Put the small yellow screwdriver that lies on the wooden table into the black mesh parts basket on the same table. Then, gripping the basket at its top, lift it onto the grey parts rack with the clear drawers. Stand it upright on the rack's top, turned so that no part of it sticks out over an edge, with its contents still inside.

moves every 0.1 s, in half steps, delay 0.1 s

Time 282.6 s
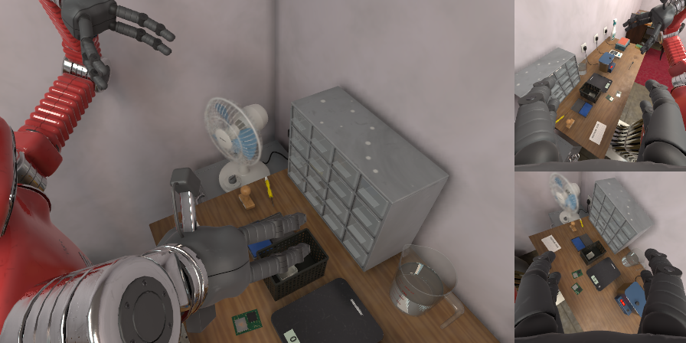C547 R493588308529568567595473487126t518426647i518574647m482574647r482426647e493604212 L444571390570549448442496419126t518574647i518426647m482426647r482574647e383613456

R498498500 L498498500
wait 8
L500500500
L504510504504504504500t500496500i500504500m500504500r500496500
L511526511509508509500t500493500i500508500m500508500r500492500
L522546520512514515500t500490500i500510500m500510500r500490500
L530562529516518518500t500490500i500510500m500510500r500490500
L534574532521522522500t500491500i500510500m500510500r500490500
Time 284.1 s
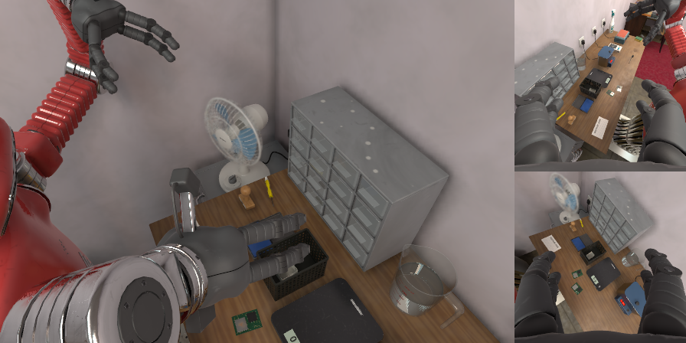C547 R492588308529568567595473487126t518426647i518574647m482574647r482426647e493604212 L447576392565555447438497422117t518567647i518434647m482434647r482566647e385615455

L534576534523522523500t500493500i500510500m500510500r500490500
L536578532525522523500t500495500i500511500m500511500r500489500e520508496
L536578532525522521500t500495500i500511500m500511500r500489500e504500500
L534580534526524519500t500494500i500511498m500511498r500489498e496490500
L534578534526522517500t500493500i500511493m500511493r500489493e496484500
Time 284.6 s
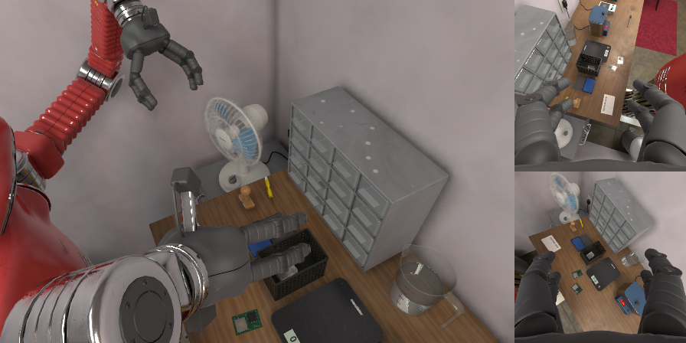C547 R493588308529568567595473487126t518426647i518574647m482574647r482426647e493604211 L455597401541576449424498435089t518555647i518450647m482450647r482550647e390618455

L536574532528522517500t500492500i500511489m500511489r500489489e502478498
L534578532528522517500t500491497i500511486m500511486r500489486e508476497
R500496498 L534576532528522515500t500491493i500510490m500510490r500490490e513478494
Re498500496 L534580532528522513500t500491491i500510495m500510495r500490495e515482494
Re498500496 L536580530530524513500t500491488i500510498m500510498r500490498e521480491
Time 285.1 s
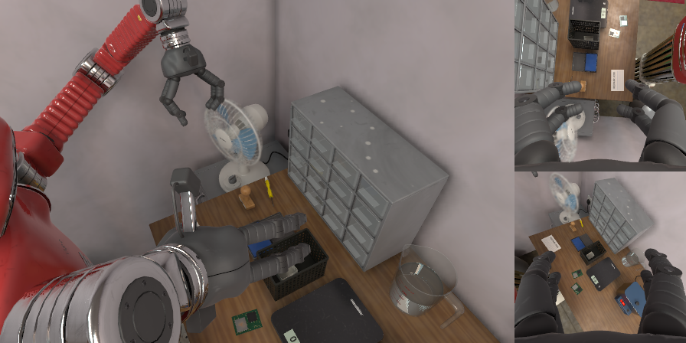C547 R493588308529568567595473487126t518426647i518574647m482574647r482426647e493604211 L464618410519591463412499452057t518542644i518468632m482468632r482532632e391614454

L536580532532524512500t500491490i500506499m500506499r500494499e527482489
R498496498 L534576530531522510500t500491494i500505500m500505500r500495500e533492488
L534578530531522508500t500493497e529492489
L536586530529520507500t500494499e527504491
L540592532525518505500t500495500i500501500m500501500r500499500e529516491
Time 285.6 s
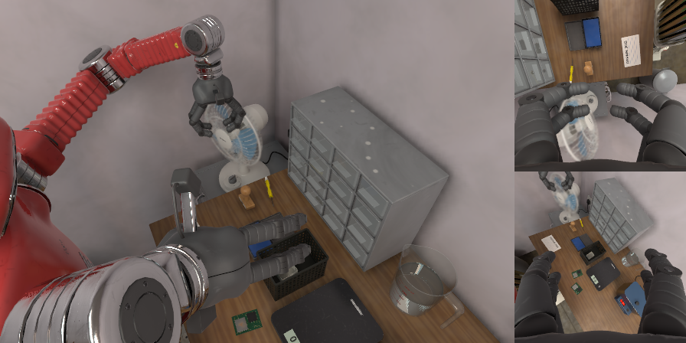C547 R493588308529568567595473487126t518426647i518574647m482574647r482426647e493604211 L474641420503599488404500473032t518527631i518478631m482478631r482522631e400610451

L540600530519514504500t500496500i500502499m500502499r500498499e529534493
L541602527512508501500t500495499i500505498m500505498r500495498e529536493
L541602523506504499500t500498500i500499500m500499500r500501500
L541602519i500498501m500498501r500502501
L541602521
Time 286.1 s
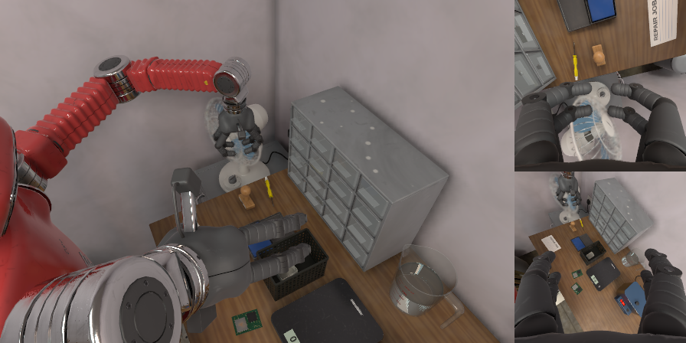C547 R493588308529568567595473487126t518426647i518574647m482574647r482426647e493604211 L484665426500600500402499481023t518520630i518481630m482481630r482519630e406617449

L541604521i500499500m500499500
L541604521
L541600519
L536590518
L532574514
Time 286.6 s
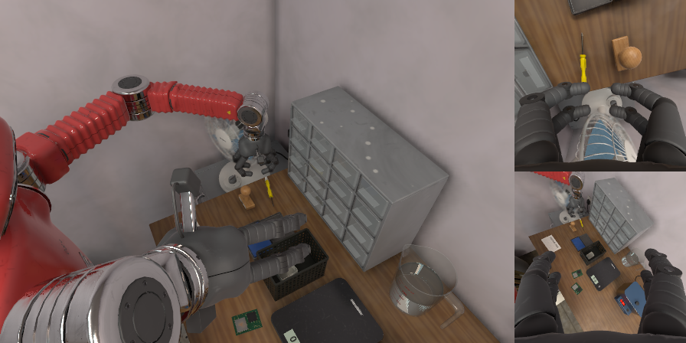C547 R493588307529568567595473487126t518426647i518574647m482574647r482426647e493604211 L495695432499600500402499482026t518521631i518479630m482479630r482521631e415632443

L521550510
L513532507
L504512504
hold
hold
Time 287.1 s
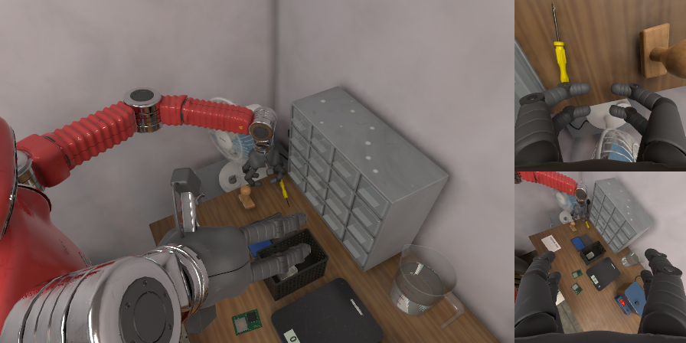C547 R493588308529568567595473487126t518426647i518574647m482574647r482426647e493604211 L500705435500600500402500481026t518521631i518479630m482479630r482521631e418636441

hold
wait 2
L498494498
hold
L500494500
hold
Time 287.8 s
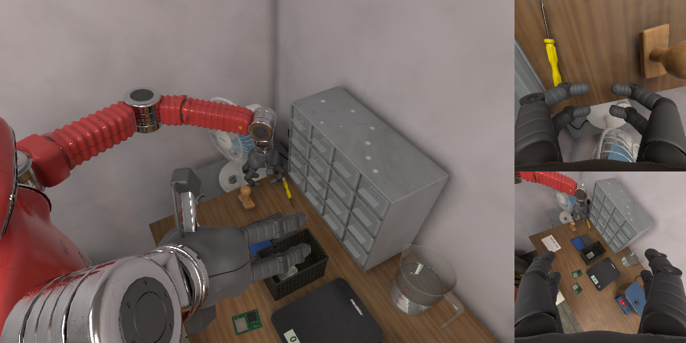C547 R493588308529568567595473487126t518426647i518574647m482574647r482426647e493604211 L500705434500600500402500481026t518521631i518479630m482479630r482521631e418636441

hold
L498480496
L495460493500498500500
L496436482500494502500
L494426470498488504500
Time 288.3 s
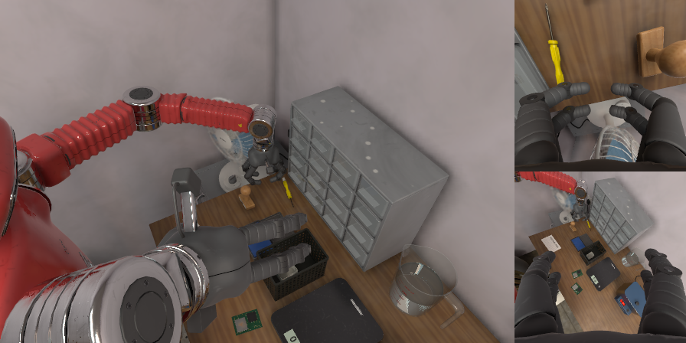C547 R493588308529568567595473487126t518426647i518574647m482574647r482426647e493604211 L500701434500600500402500481026t518521631i518479630m482479630r482521631e418634441

L497438456497480508500
L496458446495472511500
L499474440495468513500
L499482442495468511500
L498488452495474511500
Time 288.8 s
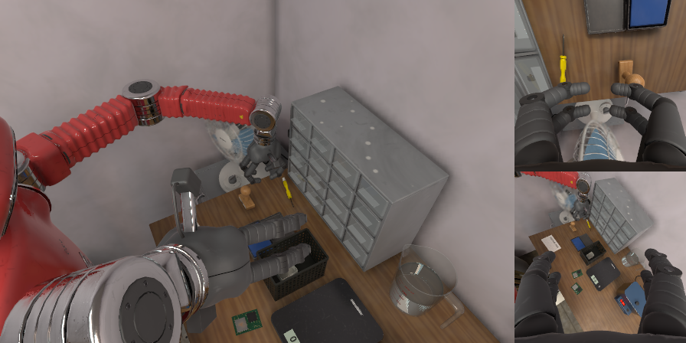C547 R493588308529568567595473487126t518426647i518574647m482574647r482426647e493604211 L499689423494600497407493463026t518521631i518479630m482479630r482521631e422629439

L498490462497478508500
L499492474498486504500
L500494482498492502500
hold
hold
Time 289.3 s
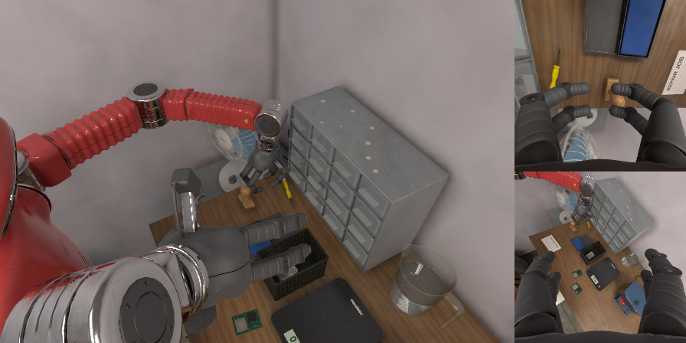C547 R493588307529568567595473487126t518426647i518574647m482574647r482426647e493604211 L499687414489599493416487448026t518521631i518479630m482479630r482521631e425628436

L498498500500500500500
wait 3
Lt500504502i500497503m500497503r500503502
Lt500522510i500478511m500478511r500521511
Lt500551509i500448511m500448511r500552511
Lt500565499i500430498m500430498r500570498
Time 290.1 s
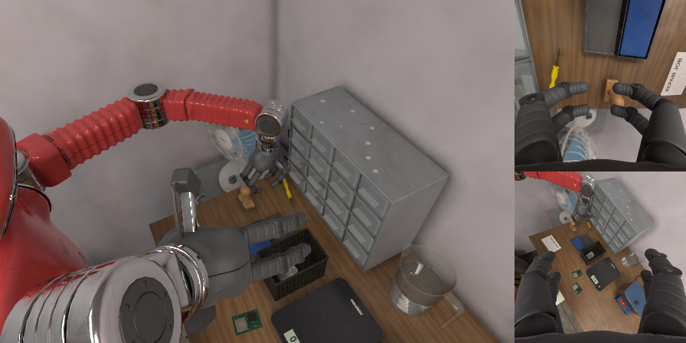C547 R493588308529568567595473487126t518426647i518574647m482574647r482426647e493604211 L499687414488599493416486448038t518527635i518473635m482473635r482527635e425628436

Lt500554488i500441487m500441487r500559486
Li500466485m500466485
Lt500513491r500513491
hold
hold
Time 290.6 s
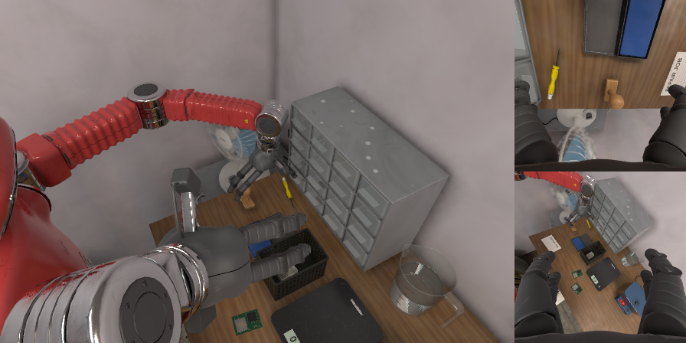C547 R493588307529568567595473487126t518426647i518574647m482574647r482426647e493604211 L499687414488599493416486448126t518598629i518399630m482399630r482599631e425628436

L500512496
L502530496
L503548494
L505554495
L505554495
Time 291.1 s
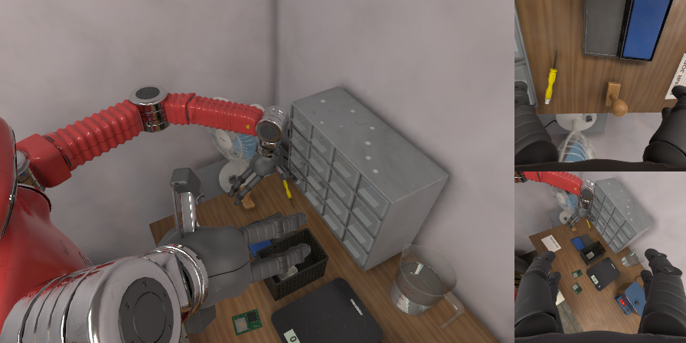C547 R493588307529568567595473487126t518426647i518574647m482574647r482426647e493604211 L499693413488599493416486448126t518600627i518398629m482398629r482601630e426631436

L506546499
L504534502
L504520502
L502508500
hold
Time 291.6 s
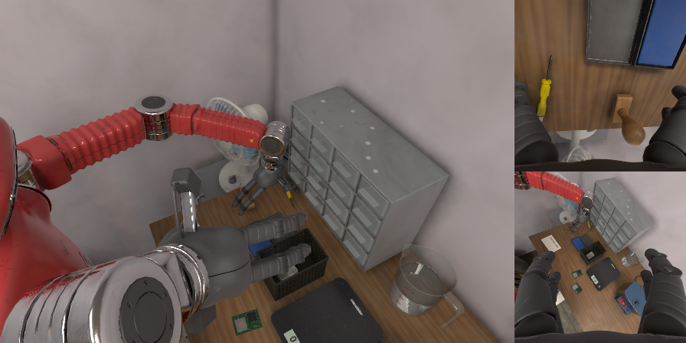C547 R493588308529568567595473487126t518426647i518574647m482574647r482426647e493604211 L501704413488599492416486448126t518600627i518398629m482398629r482601630e428637433

hold
hold
L500500500502498500500
L502504500
L504506500
L506506501
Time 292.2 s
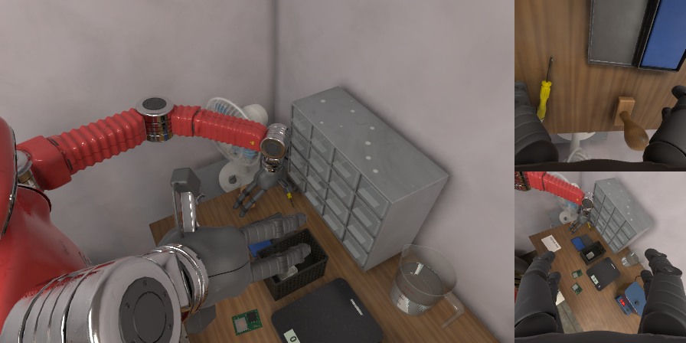C547 R493588307529568567595473487126t518426647i518574647m482574647r482426647e493604211 L501705413488599493416486447126t518600627i518398629m482398629r482601630e428637433

L506506501
L504506500
L502508500
L500508500
L500508500
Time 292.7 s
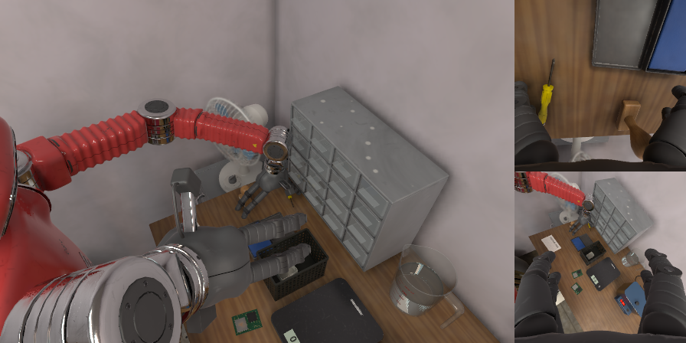C547 R493588307529568567595473487126t518426647i518574647m482574647r482426647e493604211 L503708413488599493416486447126t518600627i518398629m482398629r482601630e429638431

L500506498
hold
L498496500
Li500501500m500501500
hold
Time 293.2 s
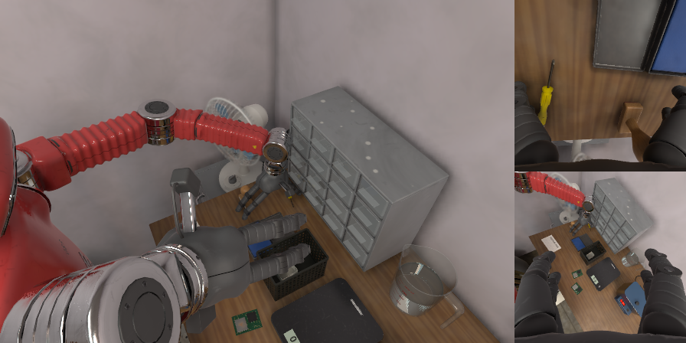C547 R493588307529568567595473487126t518426647i518574647m482574647r482426647e493604211 L503708413489599494416487447126t518600627i518397628m482397628r482601630e429639431

hold
hold
L498498498
L496498496
L491498495498500502500i500498498m500498498
L485496494m500497498
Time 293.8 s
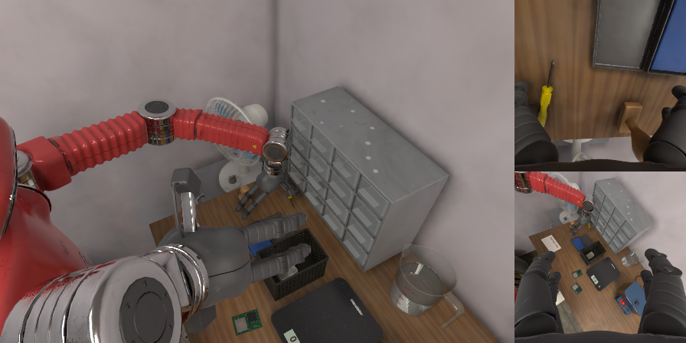C547 R493588307529568567595473487126t518426647i518574647m482574647r482426647e493604211 L503708413489599493416487447126t518600627i518399630m482399630r482601630e429639431

L479494492496502504500i500497498
L471494495497506506500
L464494500497514506500i500498498m500501501
L458494505496518504500i500501501
L457494509498520504500
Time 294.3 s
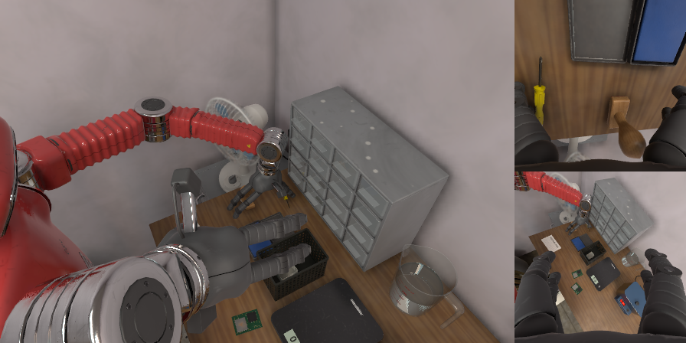C547 R493588307529568567595473487126t518426647i518574647m482574647r482426647e493604211 L496707412485599492413483453126t518600627i518397628m482396627r482601630e426639434

L457496511498520502500
L459496513498520502500i500501501m500502501
L461496515500518502500
L468498516500516502500i500501501
L472498515500514502500
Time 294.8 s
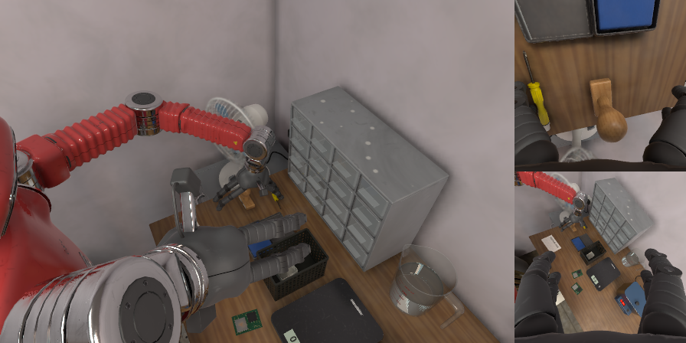C547 R493588308529568567595473487126t518426647i518574647m482574647r482426647e493604211 L486707416482598495407482468126t518600627i518397628m482399629r482601630e419638440

L479498511m500499499
L487498506500506500500
Lm500498499
Lm500498498
hold
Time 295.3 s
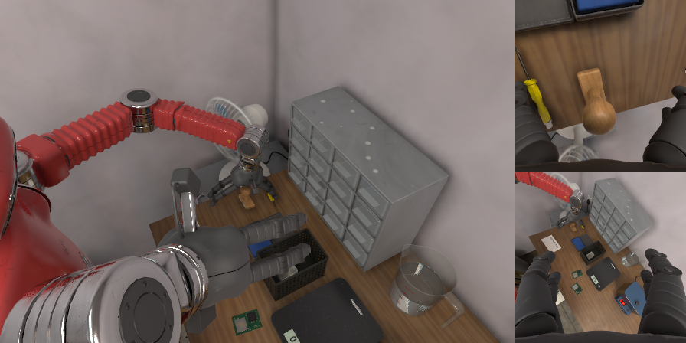C547 R493588307529568567595473487126t518426647i518574647m482574647r482426647e493604211 L482707418482598496405482474126t518600627i518397628m482398629r482601630e415638443

hold
L504480504m500499499
L509458509500498498500
L520434520503494492500
L528424531506490483500
L532424534506488479500m500499499
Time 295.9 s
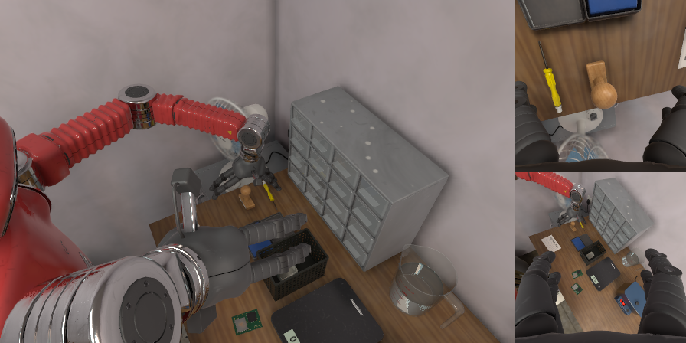C547 R493588307529568567595473487126t518426647i518574647m482574647r482426647e493604211 L485698421486599496405485472126t518600627i518397629m482399629r482601630e415634444

L528434533506490479500
L521452524504492485500
L512470515503496492500
L507484507502498496500
hold
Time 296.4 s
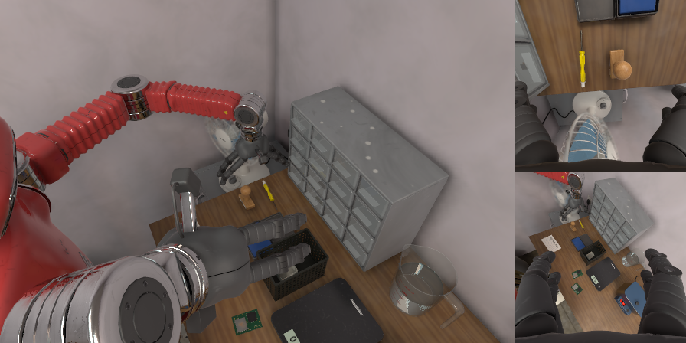C547 R493588307529568567595473487126t518426647i518574647m482574647r482426647e493604211 L492686427499600500406499465126t518600627i518397629m482399629r482601630e412628446

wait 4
L498498498
hold
hold
hold
Lt500500501i500502501m500500501r500501500
Lt500494506i500508506m500506505r500494505
Lt500484513i500518512m500517512r500483512
Lt500477516i500524515m500524515r500476515
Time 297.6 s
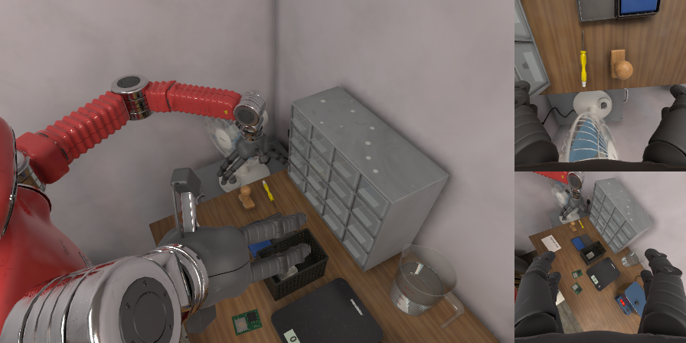C547 R493588307529568567595473487126t518426647i518574647m482574647r482426647e493604211 L492686427499600500406499465126t518597631i518402632m482402632r482598632e412628446

Lt500480513i500521512m500521512r500479512
hold
hold
hold
hold
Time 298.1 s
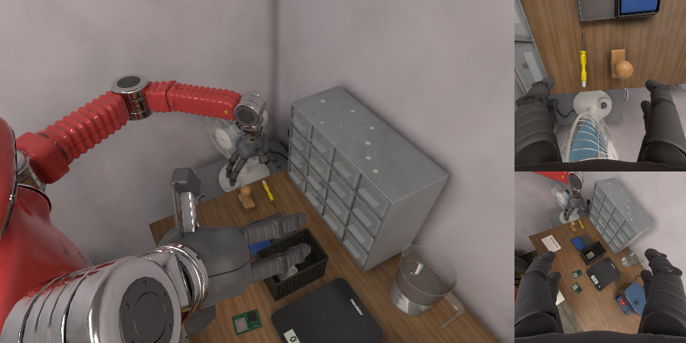C547 R493588308529568567595473487126t518426647i518574647m482574647r482426647e493604211 L492686427499600500406499465126t518574647i518426646m482425646r482575646e412628446

L502496502t500497500i500505501m500505501r500495501
L504496504502500498500t500493500i500508501m500508501r500492501
L507496505t500490500i500511500m500510500r500489500
L507496505t500490500i500511500m500510500r500489500
L507496505t500491499i500510499m500510499r500490499
L507498505t500494500i500510500m500510500r500490500
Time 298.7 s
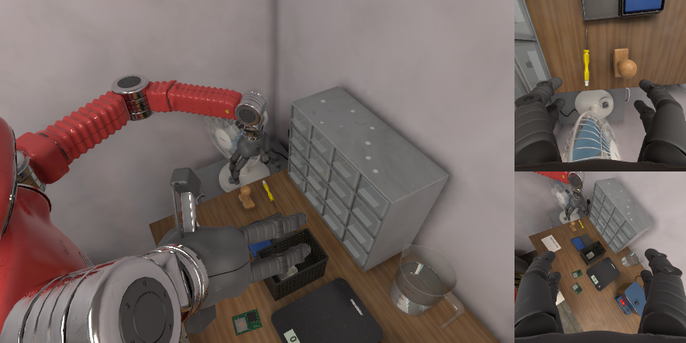C547 R493588308529568567595473487126t518426647i518574647m482574647r482426647e493604211 L493686428500600500406500465110t518563647i518438647m482437647r482563647e413628445

L507498505t500495500i500510500m500511500r500490500
L507498505t500494500i500511500m500511500r500489500
L507498505t500493500i500512497m500511498r500488497
L507498505t500492500i500512493m500511494r500489493
L507496505t500492500i500511488m500511489r500489489
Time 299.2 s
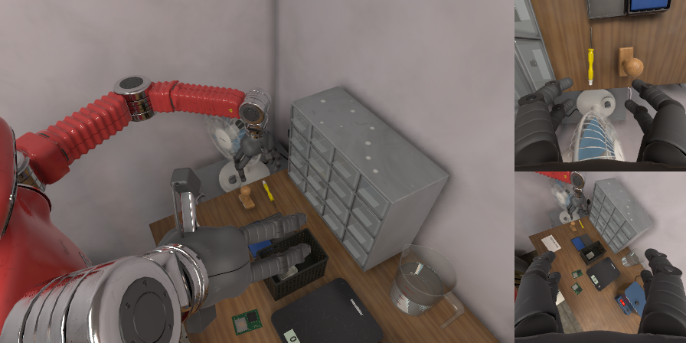C547 R493588307529568567595473487126t518426647i518574647m482574647r482426647e493604211 L495686430500600500406500465083t518553647i518454646m482453646r482546646e414628444

L507496505t500492498i500510487m500511487r500490487
L506498503t500491494i500509491m500510490r500490491
L507498505t500491490i500510495m500510494r500490495
L507498505t500491487i500510498m500510497r500490498
L507496505t500491489i500506499m500506499r500494499
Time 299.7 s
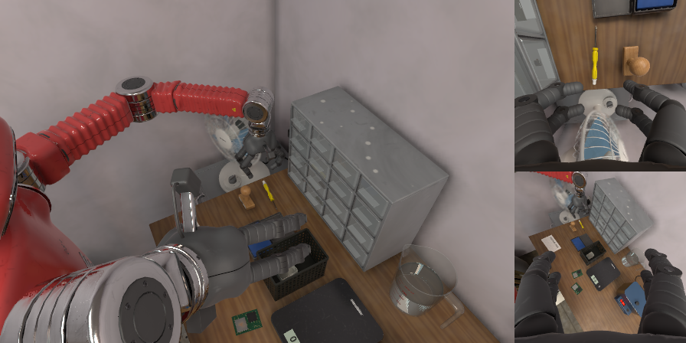C547 R493588307529568567595473487126t518426647i518574647m482574647r482426647e493604211 L497686431500600500406500465051t518539641i518471631m482471631r482529631e416628443

L507498505t500491494i500504500m500505500r500495500
L507498505t500492498i500502500
L506502503t500494500r500498500
L506504503t500495500
L504508504t500496499i500501499m500502499r500498499
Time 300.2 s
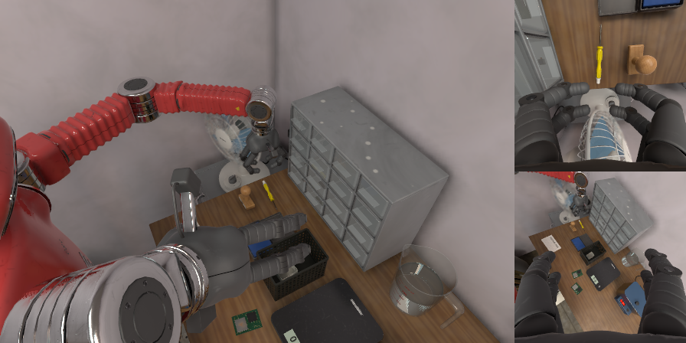C547 R493588308529568567595473487126t518426647i518574647m482574647r482426647e493604211 L499686433500600500406500465031t518525631i518478630m482478631r482521631e418628442

L502510504t500495499i500505498m500505498r500494498
L500514502t500499500i500500501m500499500r500501500
L500516500t500500501i500499501m500499501r500502501
L500522500r500503501
L500528500
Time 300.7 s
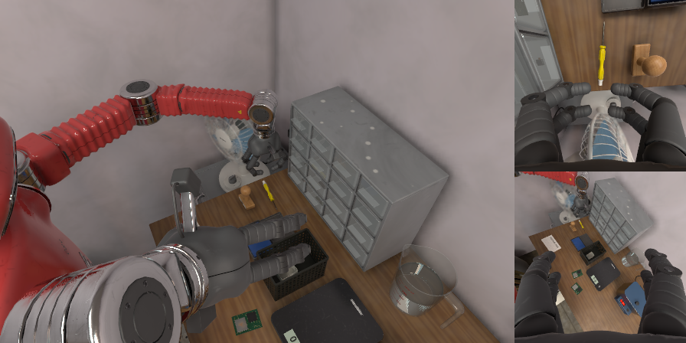C547 R493588307529568567595473487126t518426647i518574647m482574647r482426647e493604211 L500690433500600500406500465025t518521630i518480630m482480630r482520630e419630441

L500530500
L500530500
L500528500
L500530500
L500528500
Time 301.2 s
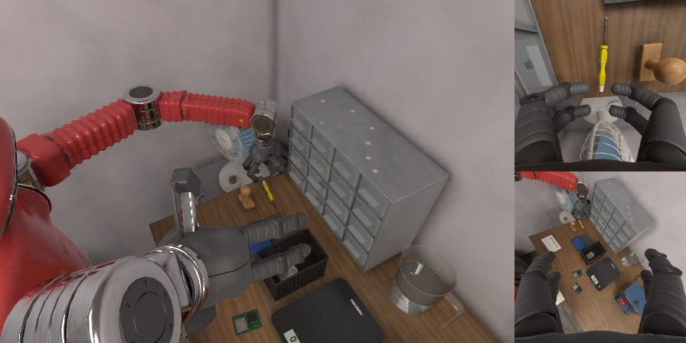C547 R493588307529568567595473487126t518426647i518574647m482574647r482426647e493604211 L501698434500600500406500465026t518521631i518479631m482479631r482521631e419634441

L500526500
L500520500
L500516500
L498508500
hold
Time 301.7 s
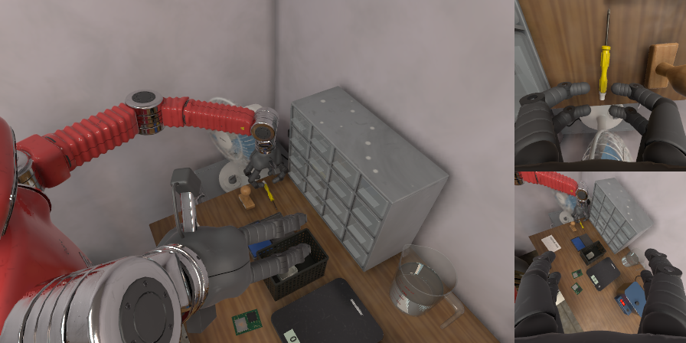C547 R493588307529568567595473487126t518426647i518574647m482574647r482426647e493604211 L501705434500600500406500465026t518521631i518479631m482479631r482521631e420637440

hold
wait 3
L500494500
hold
hold
hold
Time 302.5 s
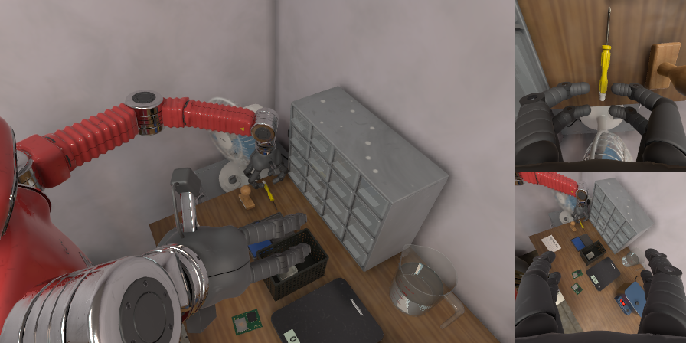C547 R493588308529568567595473487126t518426647i518574647m482574647r482426647e493604211 L501705434500600500406500465026t518521631i518479631m482479631r482521631e420637440

hold
L498500498
L498504496
L496506496500502500500
L496506496
L496506496
L498506496
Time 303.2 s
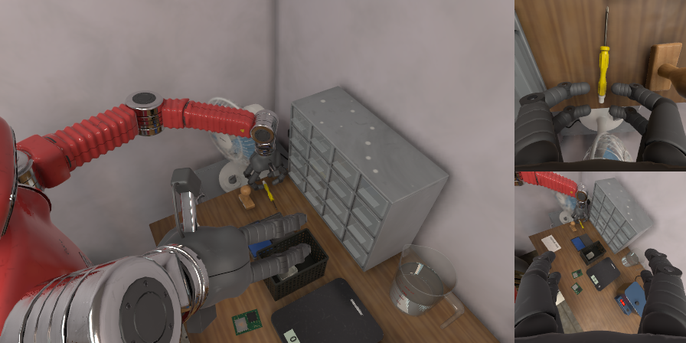C547 R493588308529568567595473487126t518426647i518574647m482574647r482426647e493604211 L501707433500600500406500466026t518521631i518479631m482479631r482521631e419638440

L498506496500502500500
L498506496
L498506496
L498506498
L498506498
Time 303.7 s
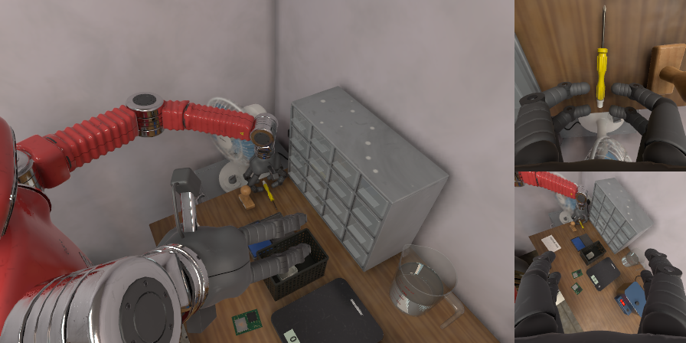C547 R493588308529568567595473487126t518426647i518574647m482574647r482426647e493604211 L500709433500600500406500466026t518521631i518479631m482479631r482521631e419639440

L498508498
L498508498
L498506500
L500506500
L500496500m500499500
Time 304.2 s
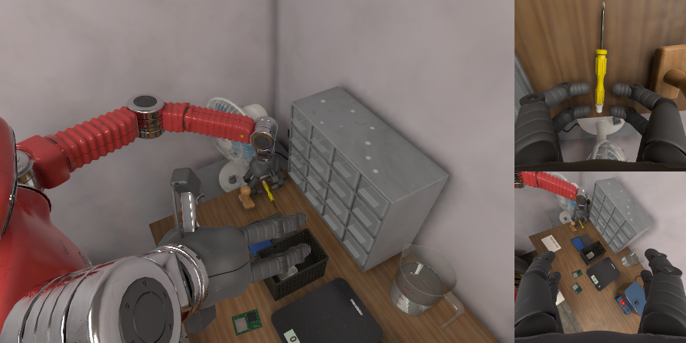C547 R493588307529568567595473487126t518426647i518574647m482574647r482426647e493604211 L500711432500600500406500466026t518521631i518479630m482479631r482521631e419640439

hold
hold
hold
hold
L498498500
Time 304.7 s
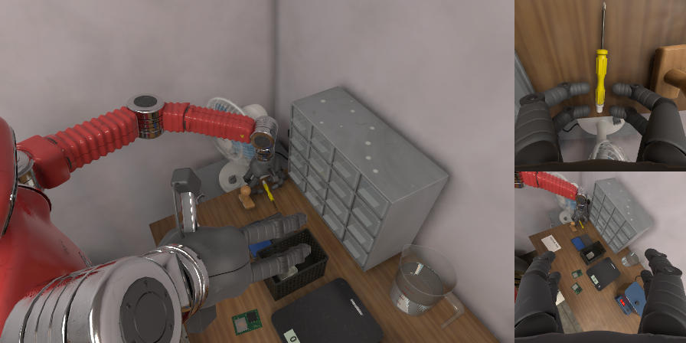C547 R493588307529568567595473487126t518426647i518574647m482574647r482426647e493604211 L500711432500600500406500466026t518521631i518479630m482479631r482521631e419640439

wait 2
Lt500496500i500503500m500503500r500496500
Lt500495500i500505500m500505500r500495500
Lr500495500
Lt500497500i500505500m500505500r500495500
L500498500t500498500i500505500m500505500r500495500
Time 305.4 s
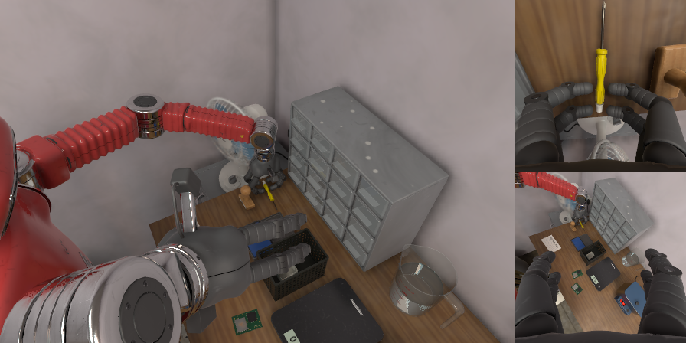C547 R493588307529568567595473487126t518426647i518574647m482574647r482426647e493604211 L500711432500600500406500466017t518516631i518483630m482483631r482517631e419640440

Lt500498500i500505500m500505500r500495500
Lt500497500i500505500m500505500r500495500
Lt500496500i500505500m500505500r500495500
Lt500501500i500499500m500502500r500499500
Lt500499499i500503498m500503498r500497498
Lt500497497i500506496m500506496r500494496
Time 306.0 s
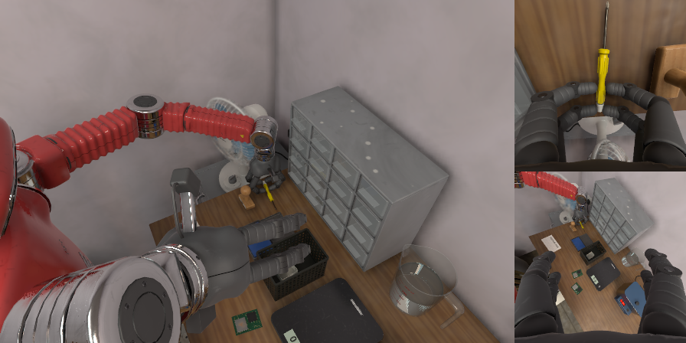C547 R493588307529568567595473487126t518426647i518574647m482574647r482426647e493604211 L500711433500600500406500466011t518514631i518488631m482489631r482511631e419640439

hold
hold
hold
L498488498
L498474498500502500500
L500454500506504501500
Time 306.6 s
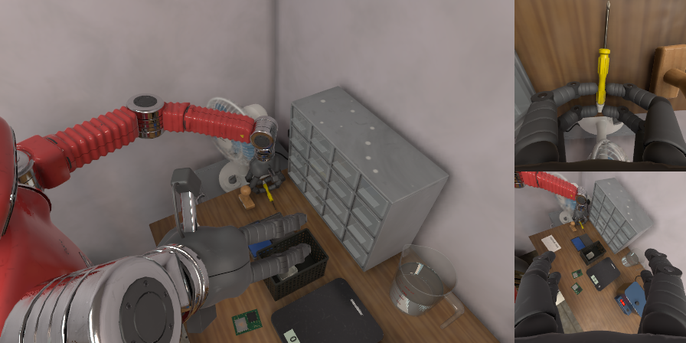C547 R493588308529568567595473487126t518426647i518574647m482574647r482426647e493604211 L500710432500600500406500467008t518513630i518489630m482489630r482510630e419640439

L500440498513506505500
L500424496519508506500
L499414494523510507500
L503406490529512509500
L502412484533514508500
